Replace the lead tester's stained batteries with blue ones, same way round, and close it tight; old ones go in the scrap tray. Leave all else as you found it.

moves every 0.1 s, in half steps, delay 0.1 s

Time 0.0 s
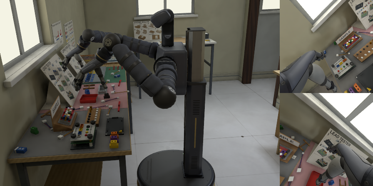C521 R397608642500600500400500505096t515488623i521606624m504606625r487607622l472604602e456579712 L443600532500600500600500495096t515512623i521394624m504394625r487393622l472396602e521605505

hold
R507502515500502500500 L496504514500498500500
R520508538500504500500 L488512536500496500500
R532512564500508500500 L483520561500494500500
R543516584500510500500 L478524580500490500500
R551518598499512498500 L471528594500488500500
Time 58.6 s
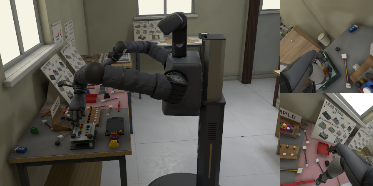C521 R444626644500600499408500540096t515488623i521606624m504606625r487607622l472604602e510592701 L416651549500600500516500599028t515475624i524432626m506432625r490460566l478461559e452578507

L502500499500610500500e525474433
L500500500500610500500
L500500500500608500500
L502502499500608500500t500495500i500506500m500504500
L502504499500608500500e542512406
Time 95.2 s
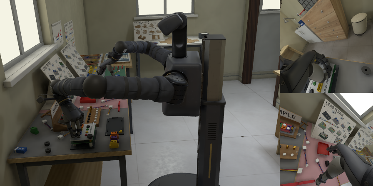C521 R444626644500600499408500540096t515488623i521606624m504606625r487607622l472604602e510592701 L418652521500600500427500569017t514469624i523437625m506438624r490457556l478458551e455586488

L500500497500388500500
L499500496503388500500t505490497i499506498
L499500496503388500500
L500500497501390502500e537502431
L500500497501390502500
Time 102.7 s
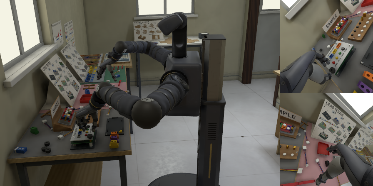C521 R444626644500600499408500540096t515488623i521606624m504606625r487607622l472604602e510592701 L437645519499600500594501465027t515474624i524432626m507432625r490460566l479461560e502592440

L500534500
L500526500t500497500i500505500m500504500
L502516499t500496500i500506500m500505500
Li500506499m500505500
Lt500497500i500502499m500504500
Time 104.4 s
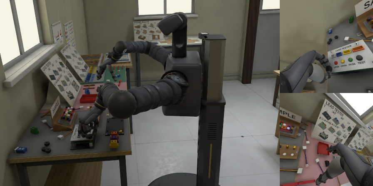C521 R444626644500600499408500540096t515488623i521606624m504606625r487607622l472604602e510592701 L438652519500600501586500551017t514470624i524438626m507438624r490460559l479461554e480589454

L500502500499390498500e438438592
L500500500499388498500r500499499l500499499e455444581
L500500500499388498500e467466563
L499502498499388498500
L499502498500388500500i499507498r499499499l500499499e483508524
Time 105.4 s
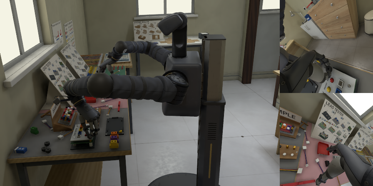C521 R444626644500600499408500540096t515488623i521606624m504606625r487607622l472604602e510592701 L438651519500600499413501549017t514470624i524438626m507439625r490458556l478458551e462581476

L500502497503388500500
L500502497503388500500
L500502497501388502500
L500502497501388502500
L500500497501388502500
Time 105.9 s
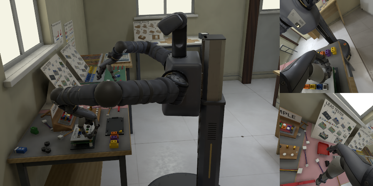C521 R444626644500600499408500540096t515488623i521606624m504606625r487607622l472604602e510592701 L438652519500600499409500459016t514470624i524438626m506439625r490457556l478458551e472585462

L500502497501388502500
L500502497503390503500e586532435
L500500497503396503500
L500502497501404502500
L500502500501418502500t503494498i499506498m500502499
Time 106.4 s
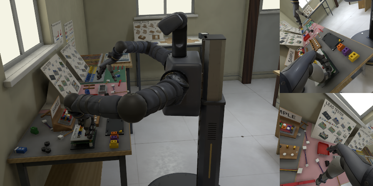C521 R444626644500600499408500540096t515488623i521606624m504606625r487607622l472604602e510592701 L438651519501600499498499400016t514469623i524438626m505438625r490457556l478458551e493591445

L500500500503452503500t501498500i500502500m500501500
Lt500501500i500499500m500499500
Lt500502500i500498500m500498500
L500502500500508500500t500503500i500497500m500497500
L499500498500540500500t500503500i500497500m500496500e476510509
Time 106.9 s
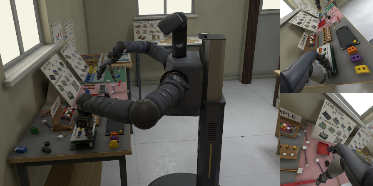C521 R444626644500600499408500540096t515488623i521606624m504606625r487607622l472604602e510592701 L438651519500600500536500407019t514471624i525436626m505437625r490457556l478458551e500593441

L499498498500574500500t500502500
L500498500500594500500i500497500r500501501l500500501
L500496503501604502500r500501502
L500496503500608500500i499498499m500499500r500500504l501503503
L500498500500610500500t501501501r500501504l500501504
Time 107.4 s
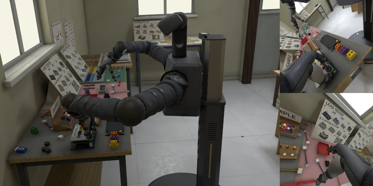C521 R444626644500600499408500540096t515488623i521606624m504606625r487607622l472604602e510592701 L438651518500600500469500405026t514473623i525432626m505433625r490458557l478458551e487593448

L500500500500610500500i499500500m501499501l501502504
L498500501499610498500r500503504l501501505e432482569
L498500501497610500500r500502504
L499500498498612501500t500501500l500500503e453482562
L499500498498612501500r500500502e466474553
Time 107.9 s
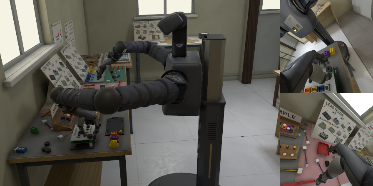C521 R444626644500600500408500540096t515488623i521606624m504606625r487607622l472604602e510592701 L438651519500600501402500478028t515474624i523431626m506432626r490460563l479461558e468590465

L500498500497610503500e475458552
L500498500497610503500r500499501e486448543
L499498498498610501500e494450533
L500500497498610501500
L502500499498610501500
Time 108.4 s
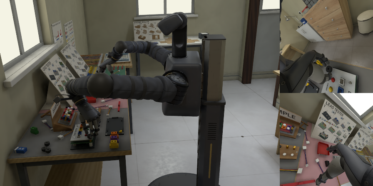C521 R444626644500600499408500540096t515488623i521606624m504606625r487607622l472604602e510592701 L438651519500600501425500567029t515475624i523431626m506432626r490460565l478461559e462580477

L500500500500608500500e514482486
L500498500500608500500
L500500500500610500500
L500500500500610500500
L502500499498610501500
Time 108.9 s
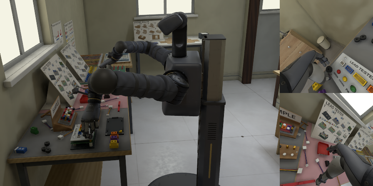C521 R444626644500600499408500540096t515488623i521606624m504606625r487607622l472604602e510592701 L437651519500600500530499595029t515475624i523431626m506432626r490460566l478461559e467576471

L502500499500608500500
L500500500500608500500
L500502500501610502500t500499500i500502500m500502500
L502502499501604502500t500495500i500506500m500506500
L500502497501594502500
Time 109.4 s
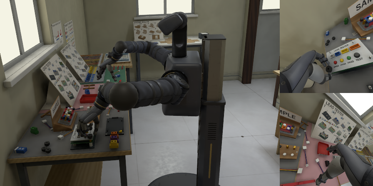C521 R444626644500600499408500540096t515488623i521606624m504606625r487607622l472604602e510592701 L438651519500600499598500522028t515475624i523432626m506432626r490460566l478461559e487584449

L499502498503580500500t500495500i500506500m500505500
L499502498503546500500t501500500i500502500m500502500
L499502498502512499500t501496499i500504499m500503499
L500502500t501491498i499505498m500504498r500500497l501499498
Lt500489497i499506498m500505498
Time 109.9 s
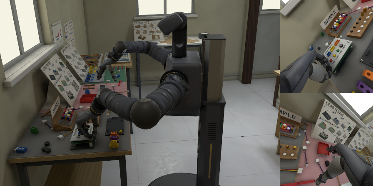C521 R444626644500600499408500540096t515488623i521606624m504606625r487607622l472604602e510592701 L437652518500600500594500466019t515471624i524436626m506438626r490460566l478461559e501593441

Li499506498r500500497l501499497
Lt501488497i499507498m500505498r500500497
L500500500500490500500t501489497i499508498l500500498
L500500500500458500500r500500497l500500498e472502513
L501500502500424500500l500500498
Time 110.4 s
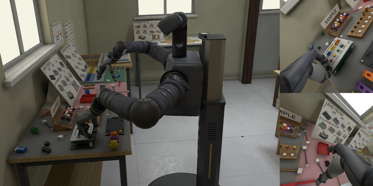C521 R444626644500600499408500540096t515488623i521606624m504606625r487607622l472604602e510592701 L438652518500600500595500470017t515469624i524437626m507439625r490460561l479460556e500592441

L501500502500404500500r500499497l500499498
L500500500500396500500
L500500500498392501500t503489497i499507498m499506498r500499498l500499498
L500500500497390500500
L498502501499388498500e420470589
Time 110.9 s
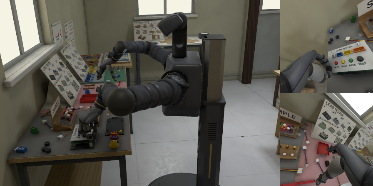C521 R444626644500600499408500540096t515488623i521606624m504606625r487607622l472604602e510593701 L438652519500600501585500553017t514470624i524438626m507439625r490459558l478459553e479586455

L498502501499388498500m500505498r500499499l500500499e439452586
L499500498499388498500e457452577
L499500498499388498500
L499500498499390498500e479486543
L499500498502390499500e487486531
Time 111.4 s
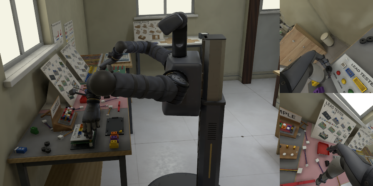C521 R444626644500600499408500540096t515488623i521606624m504606625r487607622l472604602e510592701 L438652519499600500506500600017t514470624i524438626m506439625r490458556l478459551e464579475

L499500498500388500500
L499500498500388500500
L497500497502388499500e508512481
L497500497503388500500
L499500498501388502500t505488497r499499499
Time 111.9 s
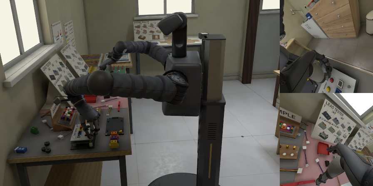C521 R444626644500600499408500540096t515488623i521606624m504606625r487607622l472604602e510592701 L438652519500600499412500547017t513470624i524439625m507439625r490458556l478459551e463579477

L499500496503388500500
L499502496503388500500
L499500496502388499500
L499500496502388499500e567522424
L501502494501388502500
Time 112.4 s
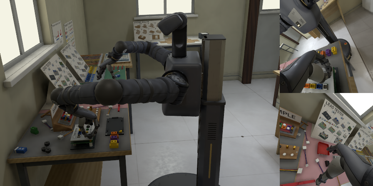C521 R444626644500600499408500540096t515488623i521606624m504606625r487607622l472604602e510592701 L438652519500600499415500448017t514470624i524438625m506439625r490457556l478459551e472583462

L502502496501388502500
L502500496501388502500e586534435
L502500496501396502500
L502502496503406500500
L502502499504422502500t504492498i499505499m500504499
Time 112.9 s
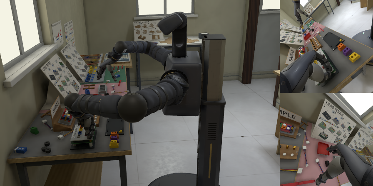C521 R444626644500600499408500540096t515488623i521606624m504606625r487607622l472604602e510592701 L437652519500600499501499400017t514469624i524438626m507438625r490457556l478459551e493590445

L502500499501456502500t501498500i500502500m500501500
Lt500501500i500499500m500499500
Lt500503500i500498499m500498499e503510497
L502502499501510502500t500504500i500497500m500497500
L502500499500544500500t500505500i500495500m500495500r500500501e478510508
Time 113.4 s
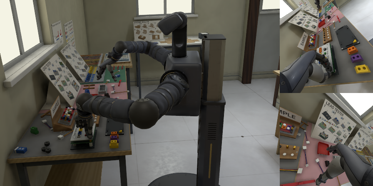C521 R444626644500600499408500540096t515488623i521606624m504606625r487607622l472604602e510592701 L437652519500600500536499407020t514471624i524436626m507437625r490457556l478459551e500593441

L500496500500576500500t501502500m500495500r500501502l500501501
L498498501500596500500t501501500r500502506l501502505
L497496503500604500500i499500500r500501504l501501504
L498496501500608500500m499500500r501503504
L498498501500610500500m500501500r501502504l501501503
